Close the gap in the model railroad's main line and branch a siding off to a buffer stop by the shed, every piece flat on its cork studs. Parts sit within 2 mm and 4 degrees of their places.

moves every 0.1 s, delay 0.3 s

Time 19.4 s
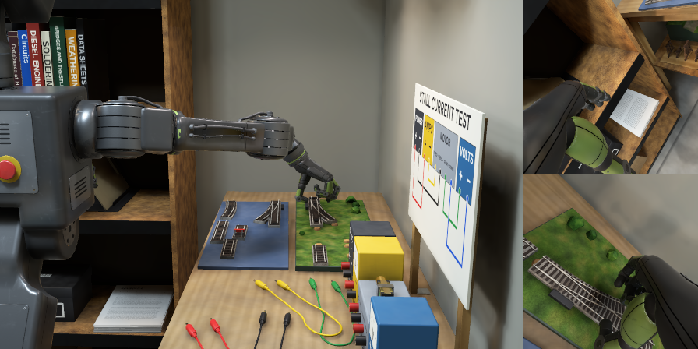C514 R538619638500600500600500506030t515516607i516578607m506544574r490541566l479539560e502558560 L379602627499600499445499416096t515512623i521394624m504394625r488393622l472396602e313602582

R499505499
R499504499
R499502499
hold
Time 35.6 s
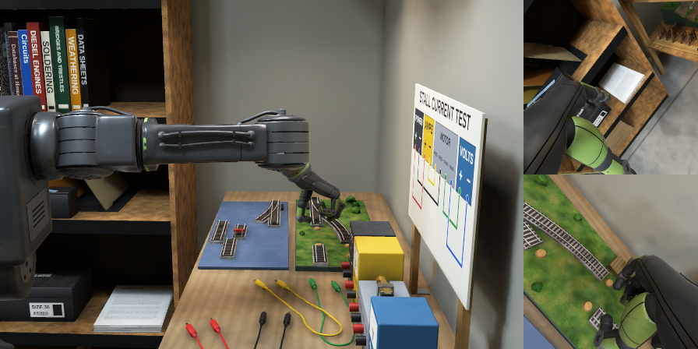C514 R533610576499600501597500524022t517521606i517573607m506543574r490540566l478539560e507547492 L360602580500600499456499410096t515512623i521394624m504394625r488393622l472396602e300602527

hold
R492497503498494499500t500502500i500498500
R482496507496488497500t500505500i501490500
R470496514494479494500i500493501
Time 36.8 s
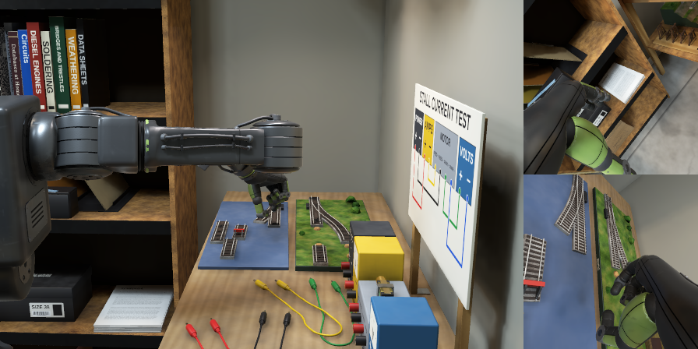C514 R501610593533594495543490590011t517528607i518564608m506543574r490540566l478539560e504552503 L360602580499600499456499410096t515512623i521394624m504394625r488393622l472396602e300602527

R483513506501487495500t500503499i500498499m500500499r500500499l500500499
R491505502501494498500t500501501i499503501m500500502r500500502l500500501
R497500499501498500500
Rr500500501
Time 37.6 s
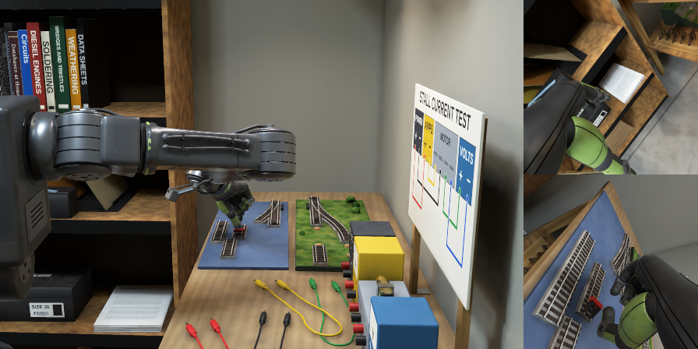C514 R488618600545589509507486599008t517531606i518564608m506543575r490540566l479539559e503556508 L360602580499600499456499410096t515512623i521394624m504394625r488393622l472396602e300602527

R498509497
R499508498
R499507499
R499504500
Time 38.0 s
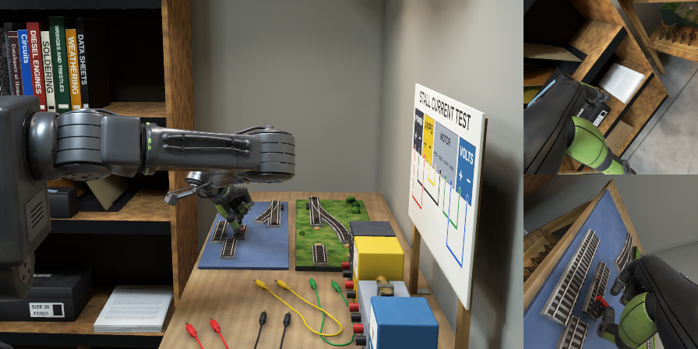C514 R487621600545589509507486599008t517531606i518564608m506543575r490540566l479539559e502556508 L360602580499600499456499410096t515512623i521394624m504394625r488393622l472396602e300602527

R499501499
hold
hold
Rt500499501
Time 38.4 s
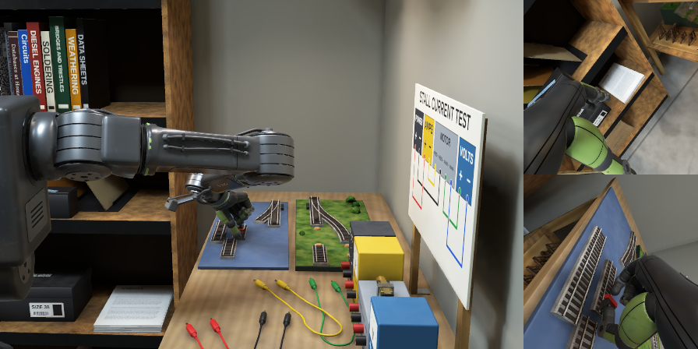C514 R487624600545589509507486599007t517531606i518564608m506543575r490540566l479539559e502558509 L360602580499600499456499410096t515512623i521394624m504394625r488393622l472396602e300602527

R499500499t501499501
hold
R499501499t501498501
hold
Rt501498502
hold
Rt502498502
Rt501503501i500495500
Rt501504501i501495500
Ri501495500
Ri501495500
Rt501501500i499500500
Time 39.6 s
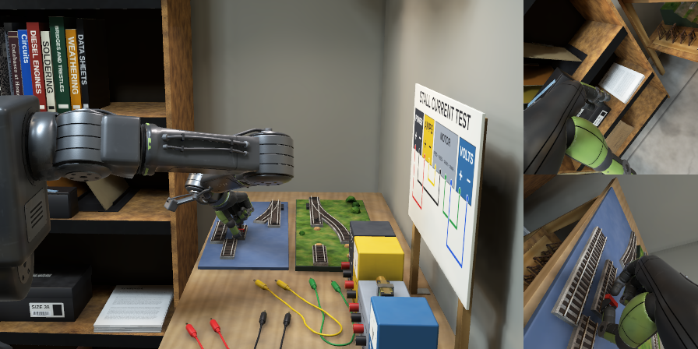C514 R487624600544589509507486599004t517533606i518561608m506543575r490540566l479539559e502558509 L360602580499600499456499410096t515512623i521394624m504394625r488393622l472396602e300602527

Ri500501500
Rt501498500i500498499m500500499
Rt501501499i501494498m500500497r500500498l500500498
Rt502504498i502491496r500500497
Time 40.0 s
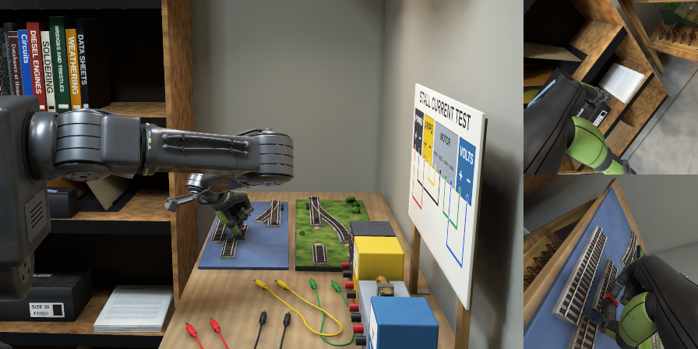C514 R487624600544589509507486599000t517536605i518559608m506543575r490540566l479539559e502558509 L360602580499600499456499410096t515512623i521394624m504394625r488393622l472396602e300602527

Rm500500497l501500497
Rt501505498i501493497m500500497r500500497
R499496499m500500497r500500497l501501498
R499492499t501505498m500500497l500500498
R500487499t501505498m500500497r500500497l500500498
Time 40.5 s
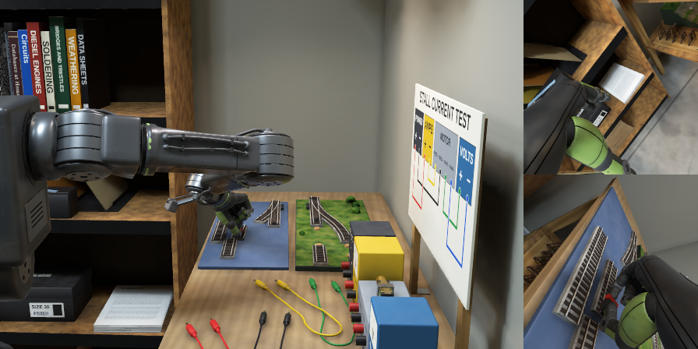C514 R487625600544589509507486599000t517537604i520554607m506543571r490540563l479539557e502558509 L360602580499600499456499410096t515512623i521394624m504394625r488393622l472396602e300602527

R501485498t501503499i501497498m500500497l500500498
R507481495t501502500i501498499m500500497r500500497l500501498
R517477490m500501498r500501498
R530476482499500500500i500498499l500501499
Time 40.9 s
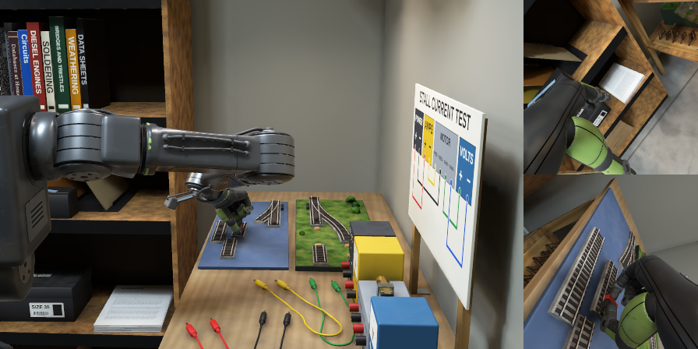C514 R487621599544589509507486599000t517537605i519554607m506543567r490540560l479539554e503556508 L360602580499600499456499410096t515512623i521394624m504394625r488393622l472396602e300602527

R542476475498499500500t501503499i500497499r499502500
R550476471498499500500
R553477469498499500500
R554484469498500500500e504486461
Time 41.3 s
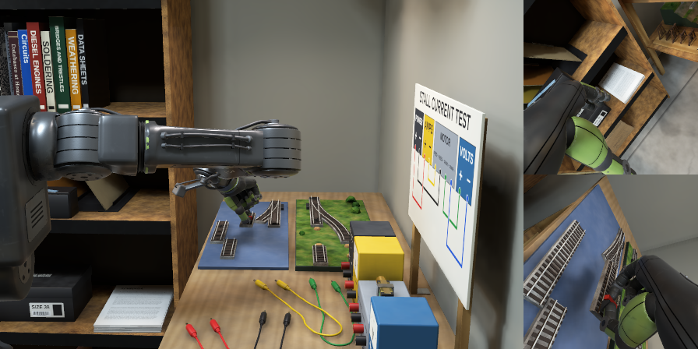C514 R495614595545589509507487599000t517536606i520554607m506544565r491541558l479541553e505552500 L360602580500600499456499410096t515512623i521394624m504394625r488393622l472396602e300602527

R554494469498500500500e500489467
R554506470
R554515469498499500500t500504498
R550518471t500505498i500496498r500501499
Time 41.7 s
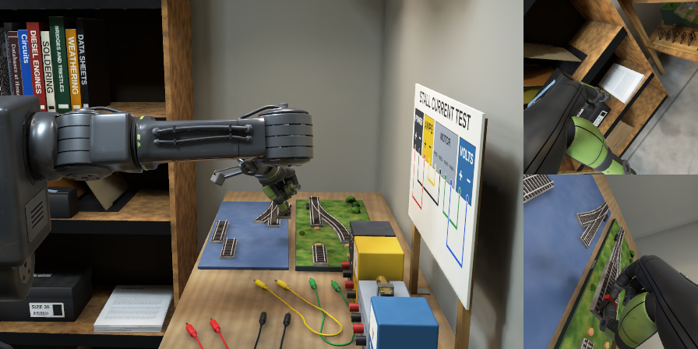C514 R518605582545589506506490599000t518537606i519554608m506544565r490542558l478541552e508543481 L360602580500600499456499410096t515512623i521394624m504394625r488393622l472396602e300602527

R543518475499500500500i501495497m500501499r500501498l500501499
R530514482499500499500t501506497i501494497
R518508489499500499500i501495497m500501498e500493508
R507503495t501503499i501497499m500500499e500494507
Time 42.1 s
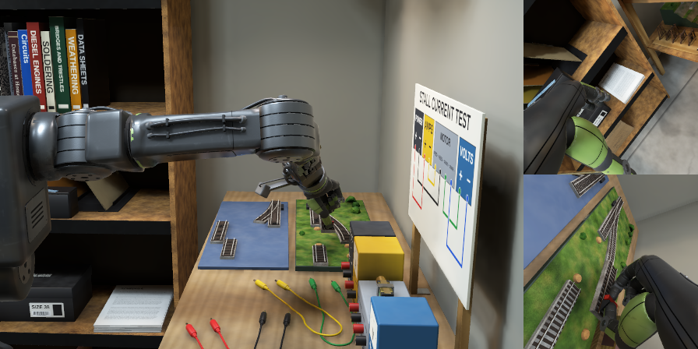C514 R542611568544590505505492600000t517537606i519554608m506544565r490542558l478541552e507539473 L360602580500600499456499410096t515512623i521394624m504394625r488393622l472396602e300602527

Rm500499500e500497505
Rm500499502r500500501l501499501
Ri500497498
hold
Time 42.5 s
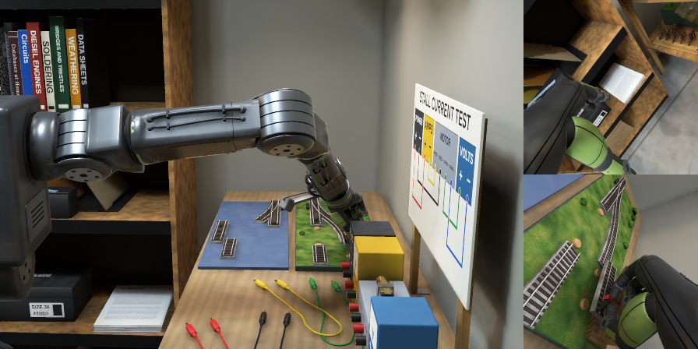C514 R551616563544590503505494600000t517537606i519554608m506545563r490543557l478542551e507536475 L360602580500600499456499410096t515512623i521394624m504394625r488393622l472396602e300602527

R499502498502502500500
R498506498503503501500
R497507499
R498506500
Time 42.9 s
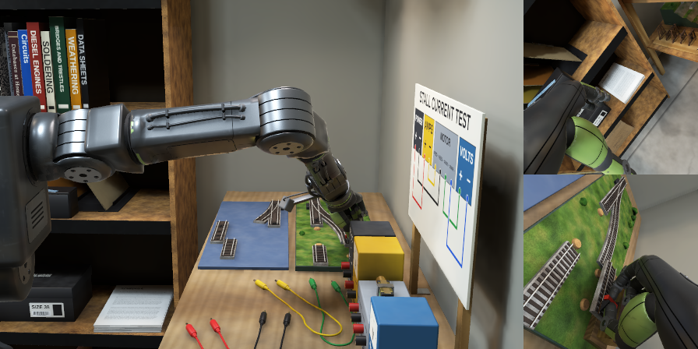C514 R551616563545589503505494600000t517537606i519554608m506544565r490543558l479541552e507536475 L360602580499600499456499410096t515512623i521394624m504394625r488393622l472396602e300602527

R499505500501500500500
R499504500
R499504499
R499504499
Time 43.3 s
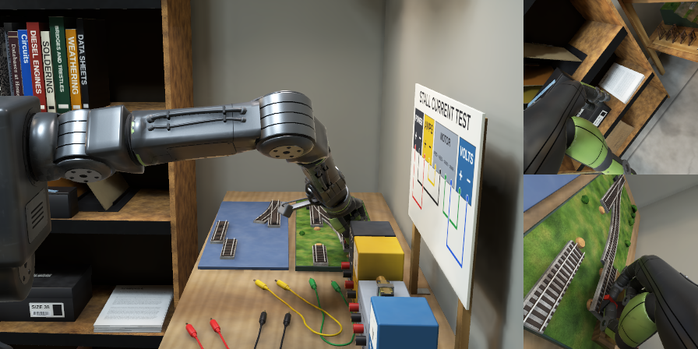C514 R551619563544590504508491599000t517537606i519554608m506544565r490543558l479541552e507537475 L360602580499600499456499410096t515512623i521394624m504394625r488393622l472396602e300602527

R499503499
R499503499
hold
hold
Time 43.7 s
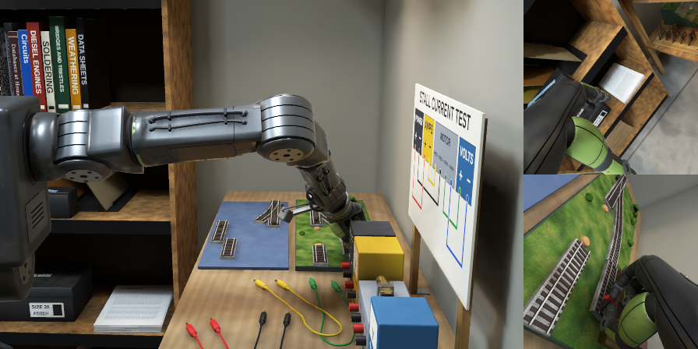C514 R551622563544590505508491599000t517537606i519554608m506544565r490543558l479541552e507539476 L360602580499600499456499410096t515512623i521394624m504394625r488393622l472396602e300602527

hold
Rt500502499i500498499
Rt500499500i500499500
Rt500498500i500502500
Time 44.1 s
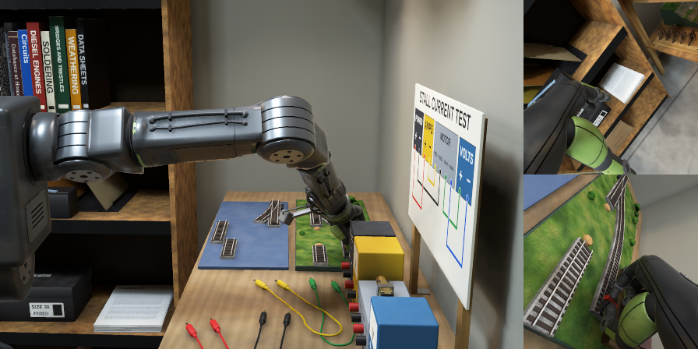C514 R551623563544590505508491599000t517537606i519554608m506544565r490543558l479541552e507539477 L360602580499600499456499410096t515512623i521394624m504394625r488393622l472396602e300602527

Rt500496500i499505500
Rt500494500i499509499m500500502r500500502l500500502
Rt500494501m500501504l500498503
Rt501497501i500504500m500500506r500497504l501497503
Rt501501500m500500506r500498504l501498503
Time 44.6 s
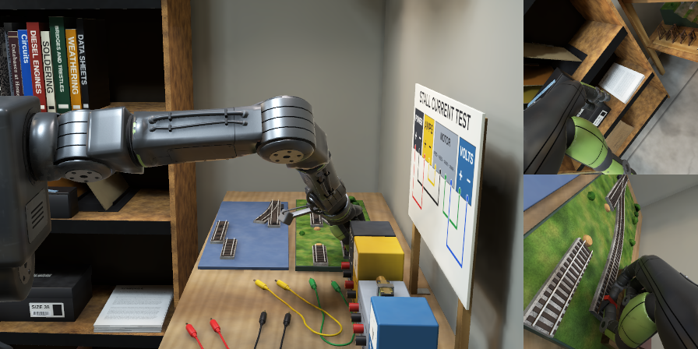C514 R551623563544590505508491599002t517534606i518557608m506544565r490543558l479541552e507539477 L360602580499600499456499410096t515512623i521394624m504394625r488393622l472396602e300602527

R498497498m500499505r500500503
R496493498r500501503l500500502
R494489498r500500502
R493487498m500500501l500500501
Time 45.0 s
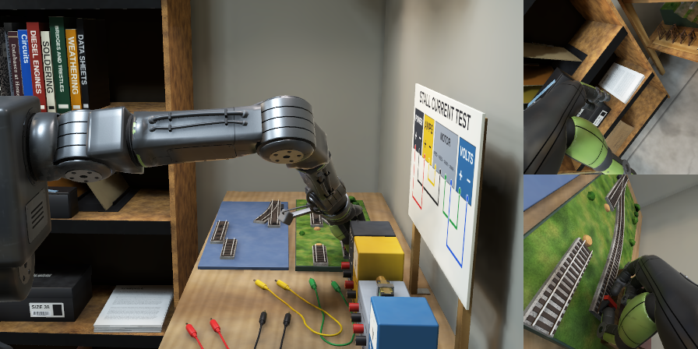C514 R551623563544590505508491599008t518531606i518563608m507544572r490540562l479538556e507539476 L360602580499600499456499410096t515512623i521394624m504394625r488393622l472396602e300602527

R490483501500503501500r500499501l500500501
R485479506500507502500r500499501
R474479513500513504500l500501501
R463483521500521506500r500500501
